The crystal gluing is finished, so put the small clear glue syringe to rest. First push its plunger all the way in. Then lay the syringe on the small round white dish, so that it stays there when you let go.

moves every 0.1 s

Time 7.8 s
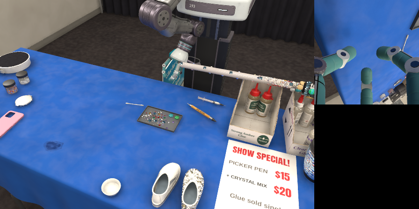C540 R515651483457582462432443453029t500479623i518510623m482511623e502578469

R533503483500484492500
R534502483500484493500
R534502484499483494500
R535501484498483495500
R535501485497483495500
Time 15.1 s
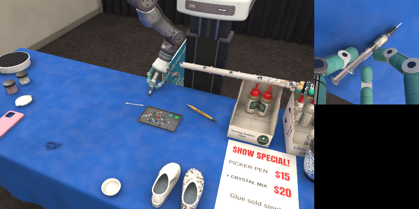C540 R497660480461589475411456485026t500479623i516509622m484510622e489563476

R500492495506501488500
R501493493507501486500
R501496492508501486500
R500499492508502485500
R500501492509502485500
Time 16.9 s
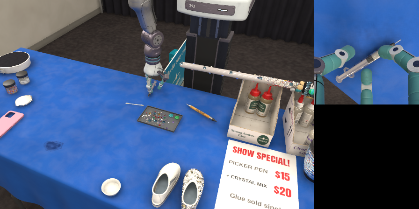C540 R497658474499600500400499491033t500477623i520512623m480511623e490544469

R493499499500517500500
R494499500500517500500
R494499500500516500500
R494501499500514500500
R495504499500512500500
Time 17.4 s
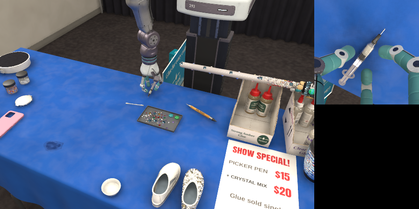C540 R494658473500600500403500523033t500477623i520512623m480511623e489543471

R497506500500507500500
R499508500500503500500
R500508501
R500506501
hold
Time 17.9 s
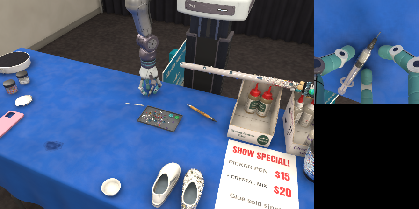C540 R493662473500600500404500529033t500477623i520512623m480511623e489547471

R500501500
Rt500506500i496498500m504498500
hold
Rt500506500i496497500m504498500
Rt500506500i496497500m504498500
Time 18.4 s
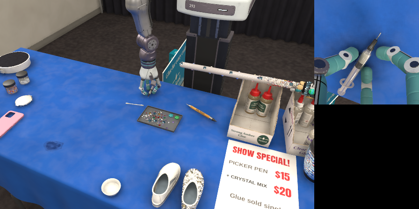C540 R493662473500600500404500529024t500482623i517510623m484510623e489547471

Rt500506500i496497500m504498500
Rt500506500i496497500m504498500
Rt500501500i495497500m504497500
Rt500506497i493496497m506496497
Rt500514492i483490489m516491490
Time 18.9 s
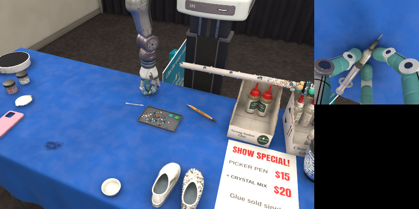C540 R493662473500600500404500529016t500485624i513508624m487507624e489547471

Rt500523486i476486481m523486482
Rt500524485i476486480m523487482
Rt500524485i482489485m518489485
Rm516491487
hold
hold
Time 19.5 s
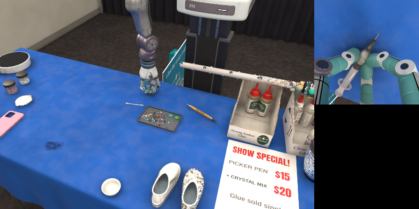C540 R493662473500600500404500529005t500484624i505503618m495503618e489547471

R500495497497501504500
R499489493495501507500
R497483486493500508500
R496480480493499509500
R494475472491498510500
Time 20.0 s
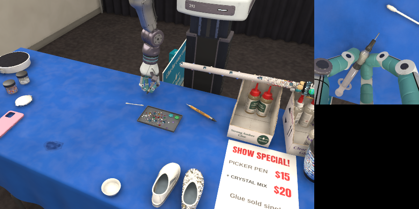C540 R491654466487599489405491530005t500484624i505503618m495503618e491542468

R492471465490497510500
R492469460490497509500
R491469458489497509500
R491469457489497508500
R491469456488498508500
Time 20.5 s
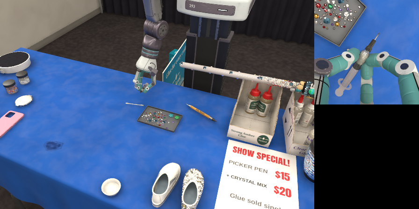C540 R486640446474592472406481527005t500484624i505503618m495503618e499529461

R491469456488498508500
R490469456488498507500
R490469456487499507500
R490470456487499506500
R490470456486499506500
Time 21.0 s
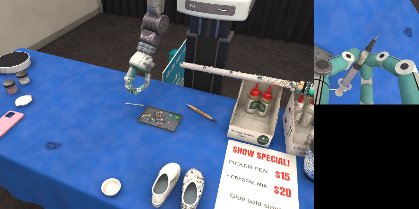C540 R480622420463579451408476530005t500484624i505503618m495503618e507521457

R490470457486500506500
R490470457485500506500
R490470456485500505500
R490470456484500505500
R490470457484500505500
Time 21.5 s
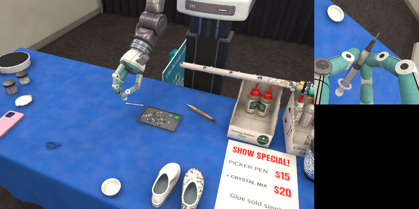C540 R474606396456559432410476537005t500484624i505503618m495503618e511519455

R490470457484500504500
R490470458484500504500
R490471461485500504500
R491474464486500503500
R493477469488500502500
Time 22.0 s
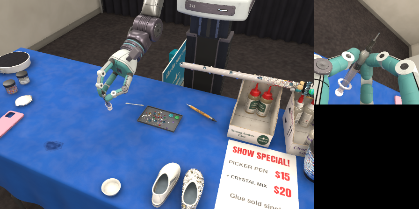C540 R469591374453537420412481543005t500484624i505503618m495503618e513523452

R494480473490500502500
R494482476491499502500
R494485479492500502500
R497491488495500501500
R499496497
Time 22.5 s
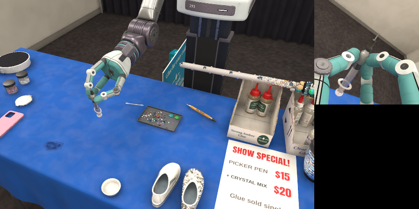C540 R467584363453526415412484544005t500484624i505503618m495503618e514530450

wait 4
R499499502
hold
R499499502
hold
hold
R500501502
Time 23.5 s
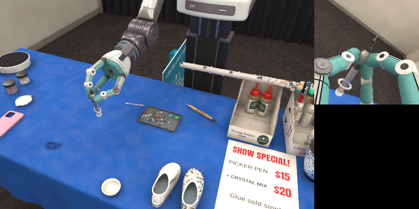C540 R467583364453525415412484544005t500484624i505503618m495503618e514530450

R500504502e500505500
R499509501e500510500
R499513501e500515500
R500518501e500519500
R500523502e500523500
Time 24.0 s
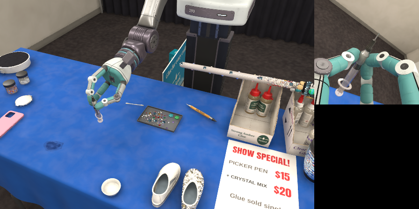C540 R467590364453525415412484544005t500484624i505503618m495503618e514536450

R500526501e500526499
R499522501e500523500
R499520501e500522500
R500520502e500522500
R500523502e500523500
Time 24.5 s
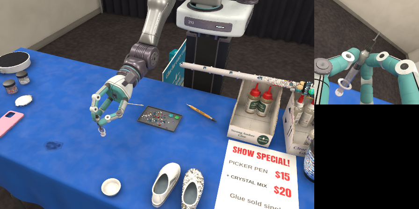C540 R467602364453525415412484544005t500484624i505503618m495503618e514548450

R500519501e500521500
R499521501e500522500
R500519502e500520500
R500519502e500521500
R500521501e500522500
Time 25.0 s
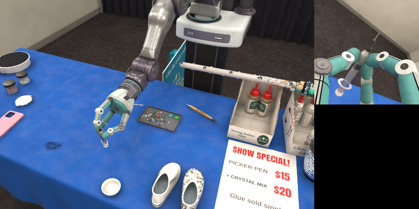C540 R467612364453525415412484544005t500484624i505503618m495503618e514559450

R499520501e500522500
R499520501e500522500
R500521502e500522500
R500521501e500522500
R500520501e500521500
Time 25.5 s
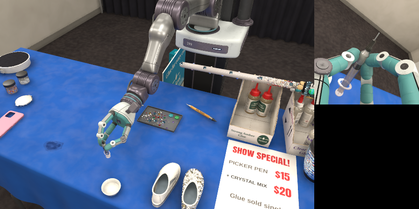C540 R467623364453525415412484544005t500484624i505503618m495503618e514571450

R499519501e500521500
R499521502e500522500
R500521501e500522500
R500520501e500521500
R500519501e500521500
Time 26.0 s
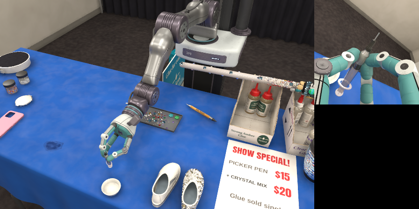C540 R467636364453525415412484544005t500484624i505503618m495503618e514582450

R499518502e500520500
R500514501e500517501
R500509501
R500504501
hold
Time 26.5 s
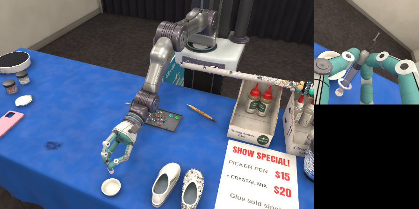C540 R467642364453525415412484544005t500484624i505503618m495503618e514588450

hold
hold
hold
R500501500
R501503499
R502504499500499501500
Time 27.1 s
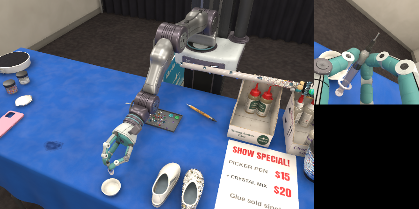C540 R467643363453525415412485544005t500484624i505503618m495503618e514589450

R502504499
R501505500
R500506502
R500505503
R500505503
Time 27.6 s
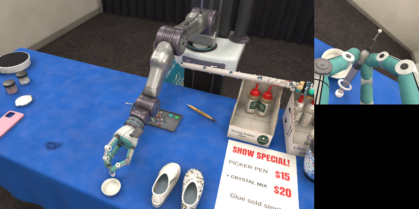C540 R468646363453525415412484544005t500484624i505503618m495503618e514592449

R499506503
R499506503
R499506503
R500505503
R500503502
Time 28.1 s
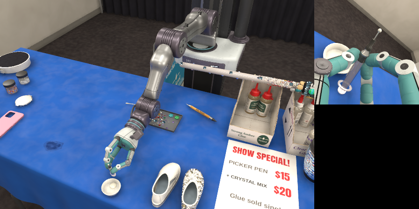C540 R468649364453525415412483544005t500484624i505503618m495503618e514594449

hold
R499500501499500500500
hold
hold
hold
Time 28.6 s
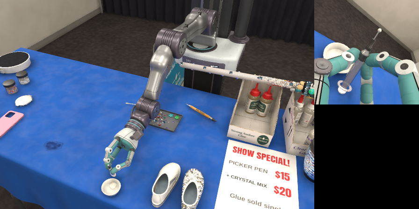C540 R468649364453524415412484544005t500484624i505503618m495503618e513594449

hold
R500499501
hold
hold
R500500501
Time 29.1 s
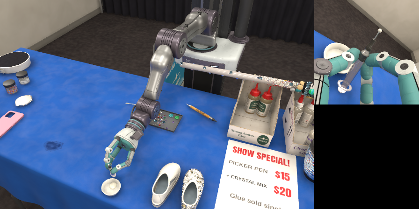C540 R468649364453524415412484544005t500484624i505503618m495503618e514594449

R500501501
R500502501
hold
hold
R500497501506498504500
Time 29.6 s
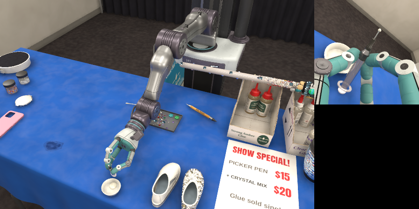C540 R468649364453525415412483544005t500484624i505503618m495503618e514595449

R501494501511496509500
R502491500513495512500
R503490499513494512500
R503491498512494512500
R504493497512493512500
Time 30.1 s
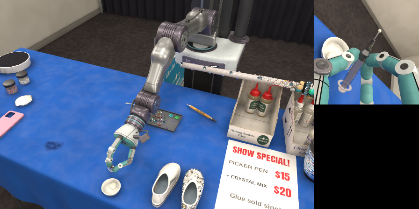C540 R469646363455534417415456528005t500484624i505503618m495503618e515589449

R505495497512493512500
R506497497512492512500
R506500497511492512500
R506502497511492512500
R506504497511491512500
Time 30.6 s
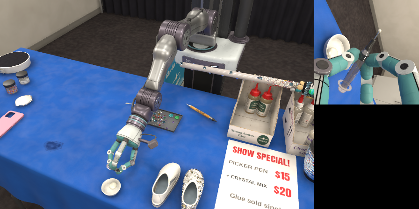C540 R472646361459542419425434504005t500484624i505503618m495503618e516587449

R505506497511491512500
R504507497511491512500
R504507497511491512500
R505507496511491511500
R504507495511491511500
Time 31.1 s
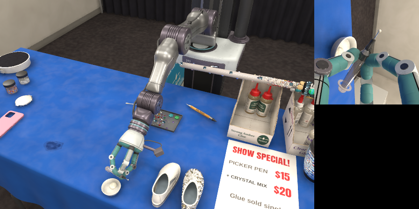C540 R475650359462549422440422481005t500484624i505503618m495503618e517590448

R504508495511490511500
R504507495510490511500
R503507494510490511500
R502507494510490510500
R501507495508492508500
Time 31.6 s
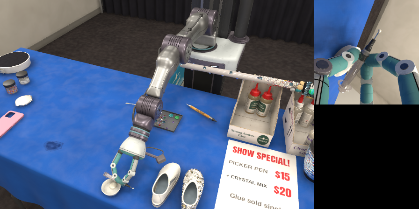C540 R477655355465557426464419454005t500484624i505503618m495503618e518598446

R501506497506494505500
R501504499503497503500
hold
hold
hold
R499499501
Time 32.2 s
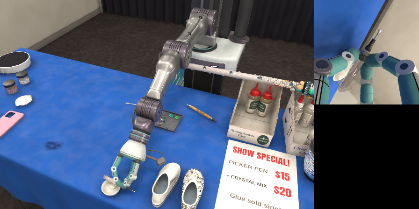C540 R477656354466559426469419450005t500484624i505503618m495503618e518603446

R499501501500500500500
R499502502
R499503502500499501500
R498502502
R498503503
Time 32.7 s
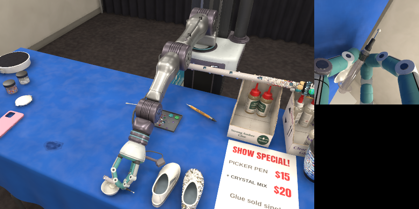C540 R477658355466558426470419450005t500484624i505503618m495503618e518604446

R498503503500500500500
R500498501
hold
hold
hold
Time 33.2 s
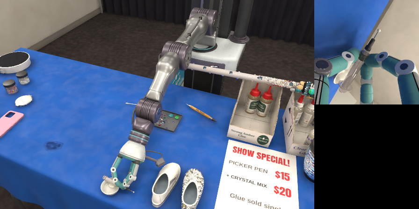C540 R477658355466558426470419449004t500484624i505503618m495503618e518604446

hold
hold
R499497502
R499496502
R498496504500501499500
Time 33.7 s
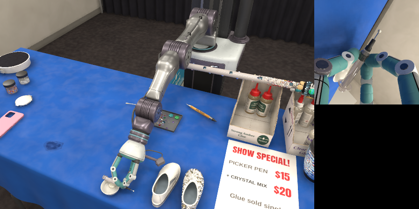C540 R477657355466559427470419449004t500484624i505503618m495503618e518603446

R497497505501501499500
R496498506
R497499505
R498499503
R499499502
hold
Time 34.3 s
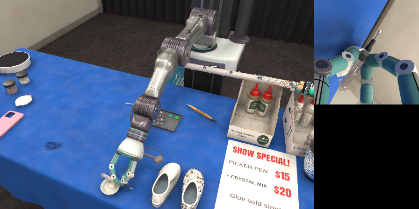C540 R475656357465560428469420449004t500484624i505503618m495503618e517601447

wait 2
R500500501500500500500
R499502501
R499503501
R500503502
R500503502
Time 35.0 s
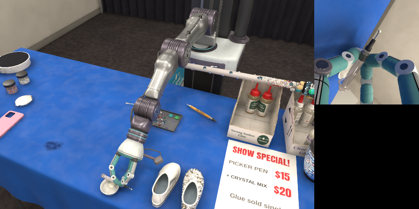C540 R475658357465560428469420449004t500484624i505503618m495503618e517602447

R500502501500499501500
R500502501
R500503501500500500500
R500499501500500500500
hold
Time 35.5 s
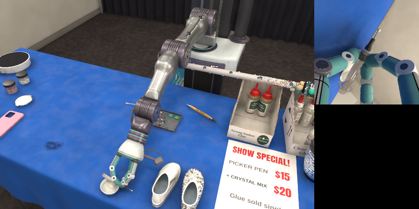C540 R475658357465559427471419449004t500484624i505503618m495503618e517603447

R499499501
hold
hold
hold
hold
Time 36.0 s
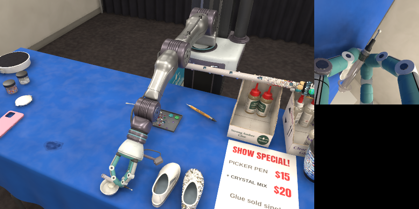C540 R475658357465559427471420448004t500484624i505503618m495503618e517602447

hold
Rt500524486i485491488m515491488
R500500501500500499500t500512495i492496495m508496495
Rt500499500i501500500m500500501
Rt500498500i502501500m498501500
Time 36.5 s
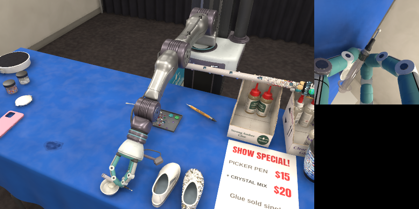C540 R475658357465560428470420448006t500483624i505503619m495503618e517603447

R499500501500500500500t500496499i504502500m496502500
R499500501t500497499m496502500
hold
Ri502501501m497502501
Rt500499500i503502501m496502501
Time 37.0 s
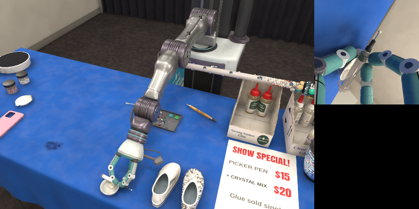C540 R475658357465560428470420448013t500479623i508505618m492505618e517603447

Rt500498500i509505503m491505503
R500498501t500500499i511506504m489506505
R501496503t500498500i511506504m488507505
R502494506t500499500i505503502m494503502
R504491512501500499500t500493500i507504501m493504500
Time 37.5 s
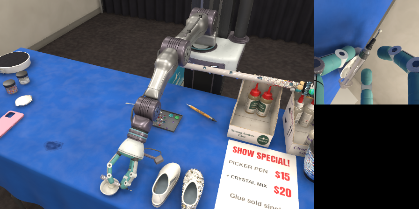C540 R476657357465560428470420448033t500477623i520511623m479512623e517599447

R507487517503500498500m495503500
R508484519506500497500i505503500
R509483519509500496500
R508484518511500495500
R507485517512500494500
